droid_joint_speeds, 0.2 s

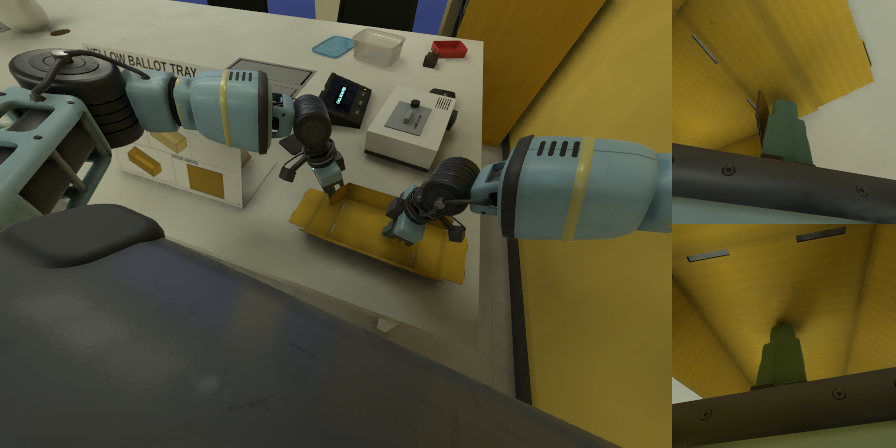R joints 131 12 -123 95 -80 41 163, 496 20 766, 5 31 -95, -100 -6 -7, 0. L joints 120 42 -105 98 90 -65 11, 537 186 777, 5 -17 -98, 70 71 -9, 0. Torso joints 343. Camera 196 27 1230, 49 21 -84, 40 -92 0

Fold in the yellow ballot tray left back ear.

[0.00, 0.00, 0.00, 0.00, 0.00, 0.00, 0.00, 1.00, -0.04, -0.21, 0.05, 0.06, -0.01, -0.05, 0.31, 1.00, 0.000]
